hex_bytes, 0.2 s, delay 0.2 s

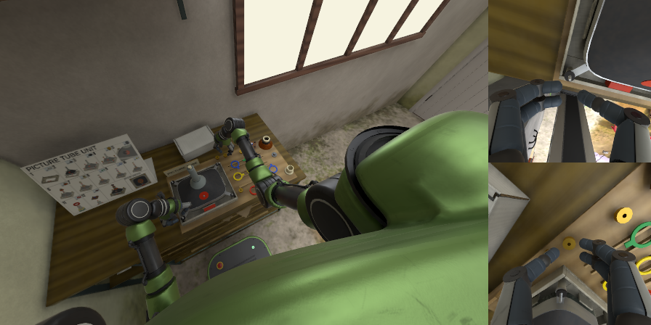R -112 777 550, 0 100 0, 99 0 -15, 29, tips 0 -24 145, 12 23 147, -12 22 147. L -280 729 172, 0 100 -1, 80 0 60, 20, tips 0 19 130, 12 -18 131, -12 -18 131. Base. Camera 1640, 0 85 52, 100 0 0

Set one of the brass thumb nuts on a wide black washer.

7FD7F08A3800800800C32800800800800800800800800800800800800800800800D6D800800800800800800800800800800800800
